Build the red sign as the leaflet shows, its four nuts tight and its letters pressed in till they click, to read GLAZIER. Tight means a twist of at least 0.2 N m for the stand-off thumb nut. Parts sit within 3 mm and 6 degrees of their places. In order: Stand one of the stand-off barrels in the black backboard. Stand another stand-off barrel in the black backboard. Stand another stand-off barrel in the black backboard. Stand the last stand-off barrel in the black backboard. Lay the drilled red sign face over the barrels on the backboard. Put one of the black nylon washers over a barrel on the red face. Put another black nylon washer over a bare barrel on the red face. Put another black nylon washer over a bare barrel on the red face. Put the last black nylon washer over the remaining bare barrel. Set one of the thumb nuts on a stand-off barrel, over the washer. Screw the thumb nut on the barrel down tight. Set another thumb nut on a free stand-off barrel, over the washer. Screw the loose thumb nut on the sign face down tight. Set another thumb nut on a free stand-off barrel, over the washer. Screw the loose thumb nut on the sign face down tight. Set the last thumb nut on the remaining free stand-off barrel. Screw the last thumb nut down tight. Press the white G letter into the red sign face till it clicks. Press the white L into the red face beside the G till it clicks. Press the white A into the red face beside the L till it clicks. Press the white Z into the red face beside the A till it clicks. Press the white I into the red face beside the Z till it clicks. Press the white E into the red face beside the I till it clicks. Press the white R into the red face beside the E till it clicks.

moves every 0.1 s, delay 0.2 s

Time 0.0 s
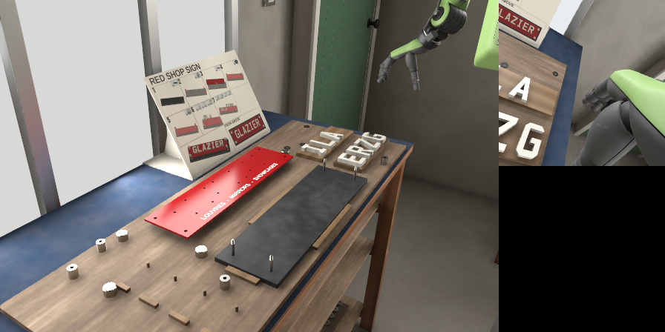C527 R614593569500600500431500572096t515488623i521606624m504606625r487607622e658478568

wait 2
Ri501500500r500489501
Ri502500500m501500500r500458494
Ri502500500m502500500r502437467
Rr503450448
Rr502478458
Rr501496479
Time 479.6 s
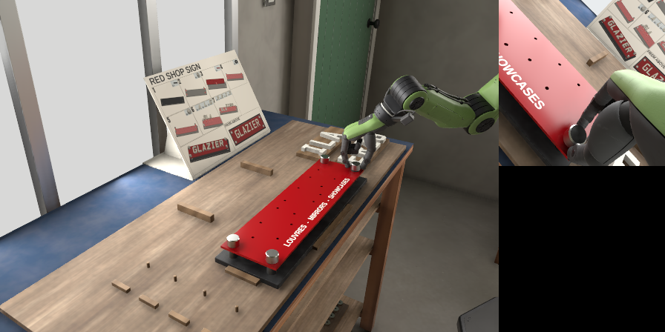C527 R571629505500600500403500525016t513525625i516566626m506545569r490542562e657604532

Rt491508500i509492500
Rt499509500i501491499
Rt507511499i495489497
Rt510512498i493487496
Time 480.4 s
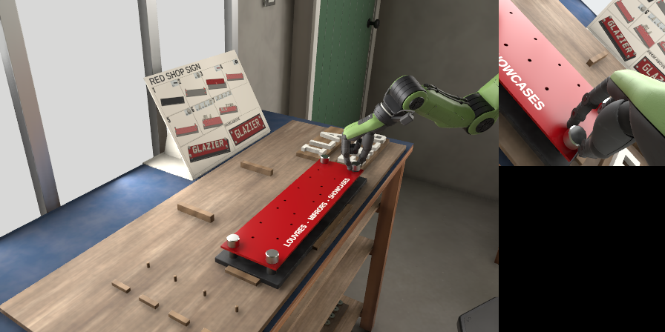C527 R571629505500600500403500525001t503536625i528557626m506545569r490542562e657604532

Rt511508498i494490496
Rt511510497i495490496
Rt511511497i495490496
Rt511512497
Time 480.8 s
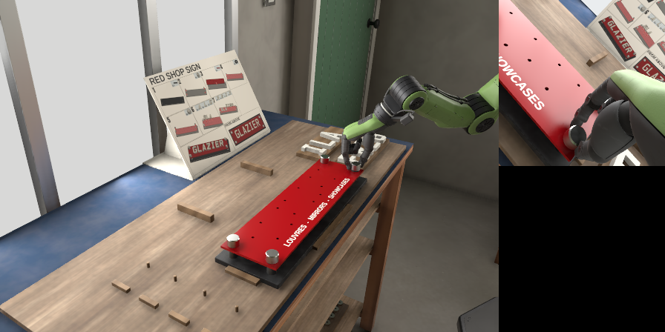C527 R571629505500600500403500525005t506532625i523559626m506545569r490542562e657604532

hold
Rt504498500i498503500
Rt503495500i499506500
Rt503495499i500506500
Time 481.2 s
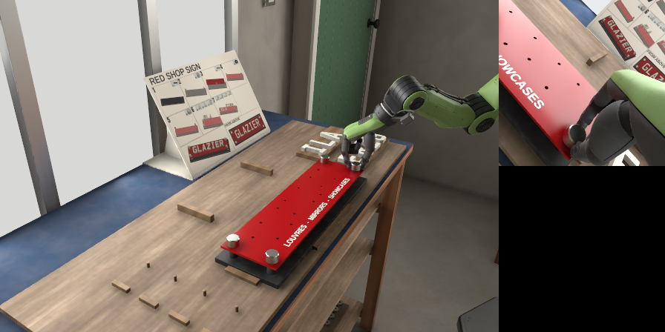C527 R571629505501600500403501525008t511530625i516560626m506545569r490542562e657604532

Rt498497499i504504500
Rt491501500i509499500
Rt487505500i513495500
Rt488508500i511493500
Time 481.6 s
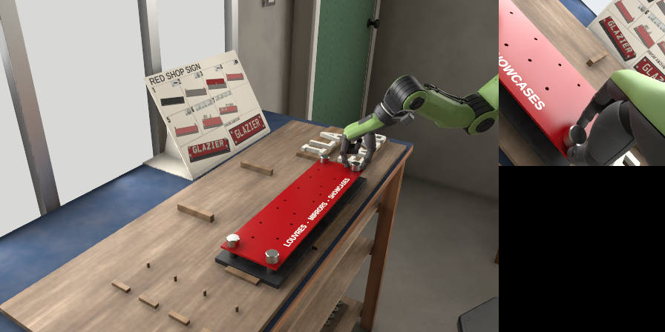C527 R571629505500600500403500525016t512525624i518566626m506545569r490542562e657604532

Rt495509500i504492500
Rt504511500i497490498
Rt510512499i493487497
Rt512507500i494490497
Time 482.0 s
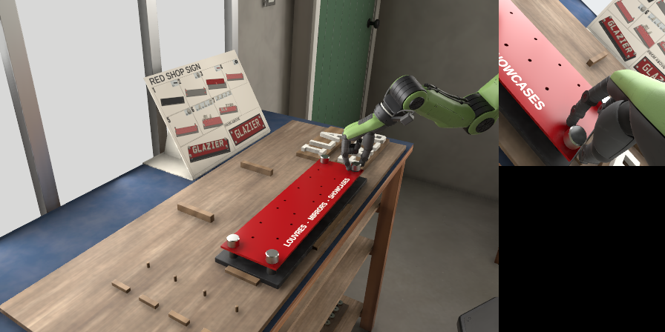C527 R571629505500600500403501525004t499533625i530558626m506545569r490542562e657604532

hold
Rt511506499i495491496
Ri494490496
Rt511508497i494490495
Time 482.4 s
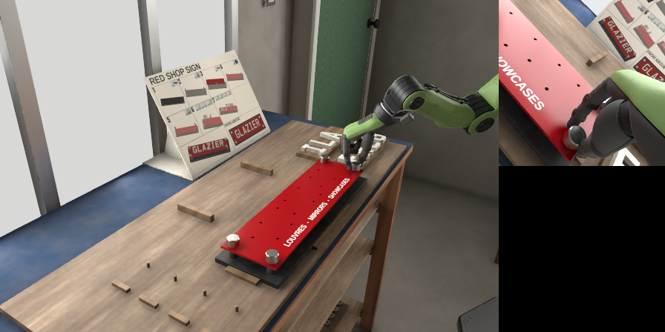C527 R571629505500600500403500525002t504534625i527558627m506545569r490542562e657604532

Rt511509497i494490496
Rt511510497i495490496
Rt511511497i496489496
Ri497489496
